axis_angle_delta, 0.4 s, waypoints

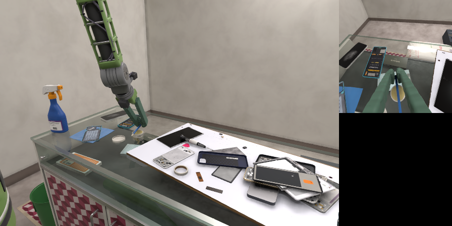R 767 72 48, 58 21 -79, 35 -94 0, 6. Camera 95 -535 421, 78 52 -35, 55 -84 -2

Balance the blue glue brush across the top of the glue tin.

position: -0.1 0.1 -1.1; gripper: 0.0
